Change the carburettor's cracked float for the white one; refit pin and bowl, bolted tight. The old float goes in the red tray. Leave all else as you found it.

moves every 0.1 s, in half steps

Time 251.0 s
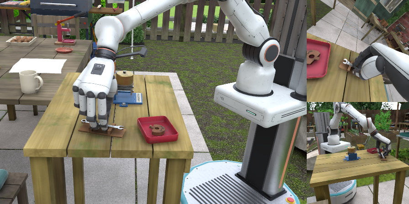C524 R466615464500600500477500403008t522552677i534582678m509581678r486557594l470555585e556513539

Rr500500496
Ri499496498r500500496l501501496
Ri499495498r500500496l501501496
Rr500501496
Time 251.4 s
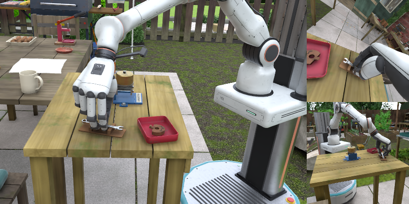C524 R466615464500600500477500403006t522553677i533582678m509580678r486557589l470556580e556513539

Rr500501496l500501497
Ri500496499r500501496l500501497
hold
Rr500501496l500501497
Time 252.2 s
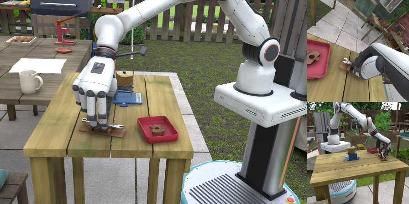C524 R466614464500600500477500403006t522553677i534582678m509580678r486559581l469558573e556512539

R501452502e500456500
R501450502e502458499
R500454500e500460500
R503466501e499464498
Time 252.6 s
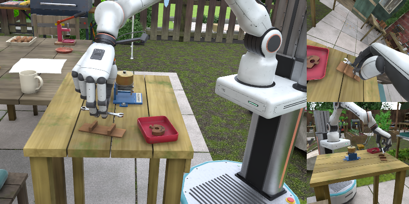C524 R466602464500600500477500403006t522553677i534582678m509580678r486560580l469559573e556502539

R503484501e499480498
hold
hold
hold
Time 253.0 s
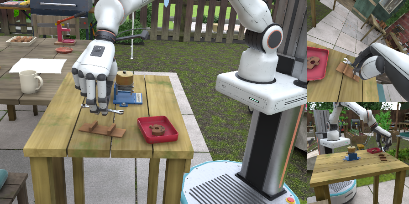C524 R466601464500600500477500403006t522553677i534582678m509580678r486560580l469559573e556500539

hold
R504490512499502498500
R509484527498502496500
R516470548496504493500
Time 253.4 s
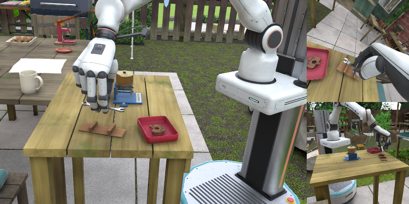C524 R467600466501600500476500403006t522553677i534582678m509580678r486560580l469559573e556498541

R523460565496504488500
R529452577495506487500
R531450585496506484500
R532448587495506482500
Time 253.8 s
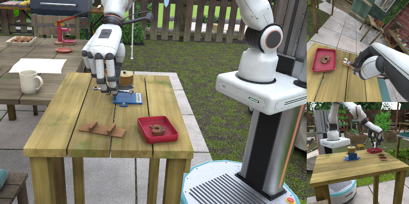C524 R473590482510599496472499404006t522553677i534582678m509580678r486560580l469559573e562490550

R530452588495506482500
R533460589495504482500
R535468592495504482500
R535480597495506482500
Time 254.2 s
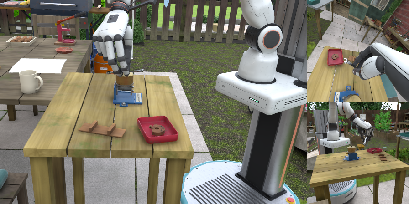C524 R480582501521597490468497405006t522553677i534582678m509580678r486560580l469559573e568485559

R536490599495506482500
R534500591496504484500
R529506582496504484500
R521512557496502488500
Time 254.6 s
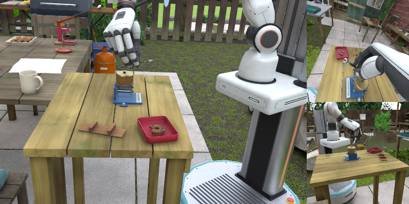C524 R488581521530594484463497407006t522553677i534582678m509580678r486560580l469559573e571483566

R511518530498500492500
R507514510
hold
R502498499502500499500
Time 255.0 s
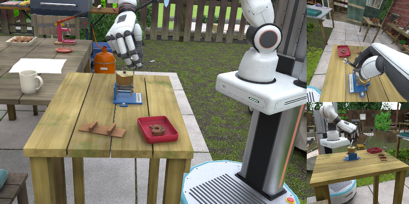C524 R489584525533593483463497407006t522553677i534582678m509580678r486560580l469559573e569483567

hold
hold
hold
R503502501496492500500t501509498m499494497r500501499
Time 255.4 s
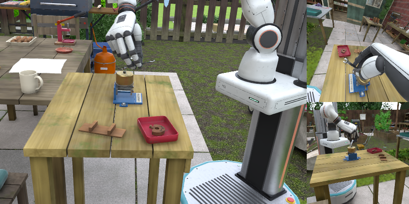C524 R489584525534593484462497407006t522553677i534582678m509580678r486560580l469559573e569484567

R504506500494484501500
R503510501496488500500
R502506499
R504502503
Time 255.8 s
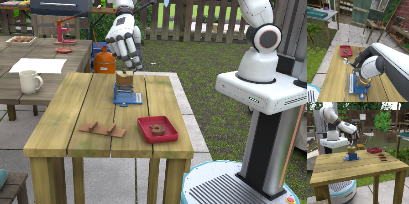C524 R490586524535592483470494405006t522553677i534582678m509580678r486561579l469559573e566486568

R505498502
R505498497
R504498495
R504498498
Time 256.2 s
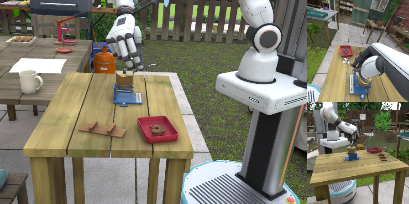C524 R490586524535592483470494405006t522553677i534582678m509579678r486561579l469559573e566486567

R506498503
R505498502
R504498498
R503498496
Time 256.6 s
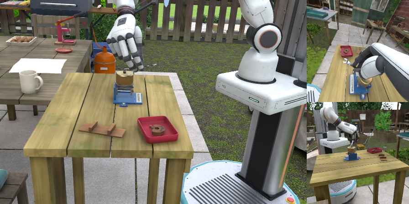C524 R491586524535592483470494405006t522553677i534582678m509579678r486561579l469559573e566485567

R504498500
hold
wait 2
R504498500
hold
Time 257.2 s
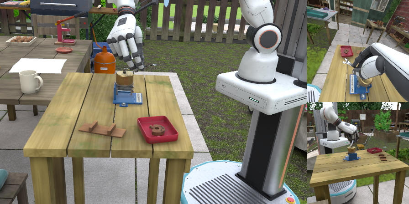C524 R491586524535592483470494405006t522553677i534582678m509579678r486561579l469559573e567485567

R504498498
Rm500496499
hold
hold
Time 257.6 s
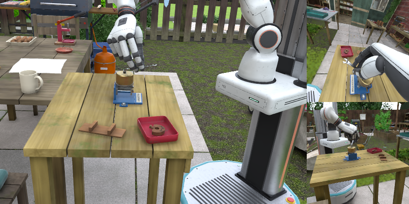C524 R491586524535592483470494405006t522553677i534582678m509580678r486561579l469559573e567485567

R503494501
R503488501
hold
hold
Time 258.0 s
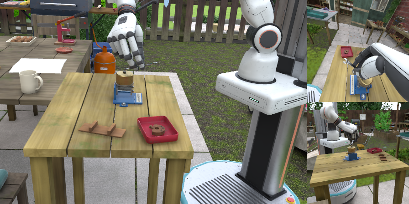C524 R491584524535592483470494405006t522553677i534582678m509580679r486561579l469559573e567485567

hold
R496494502
R491492505500498500500
R494494505
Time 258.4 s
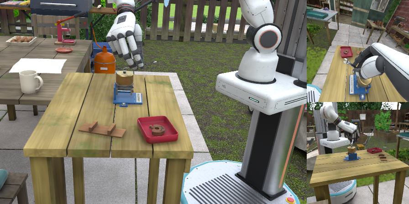C524 R490584524535592483470494405006t522553677i534582678m509580679r486561579l469559573e567485567

R499498503
hold
hold
hold
R500504500498500496500
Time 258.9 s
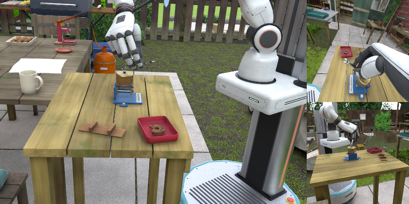C524 R490584524535592483470494405006t522553677i534582678m509580679r486561579l469559573e566485567

R498508501496498493500
R496510502
R501508502
R504502500
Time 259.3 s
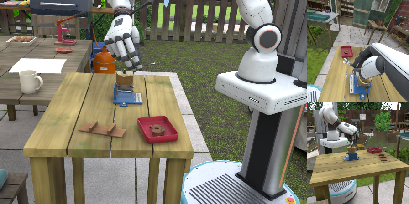C524 R489586525538591483471494404006t522553677i534582678m509580679r486561579l469559573e563488568

R507498501
R505498497
R504498495t499509497
R504498498
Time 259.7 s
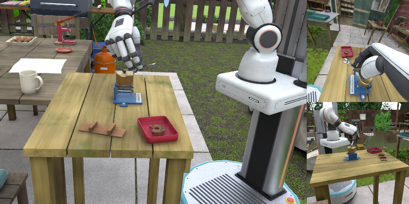C524 R490586524538591483471494404006t522553677i534582678m509580679r486561579l469559573e563487568

R506498503
R505498502
R503498496
R504498495
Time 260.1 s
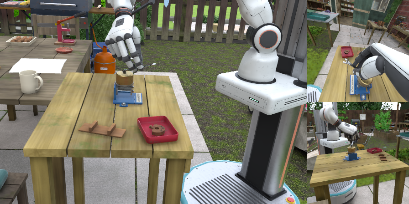C524 R490586524538591483471494404006t521553677i534582678m509579678r486561579l469559573e564487568

R506498499
hold
hold
hold
R506502499503500510500t502510497
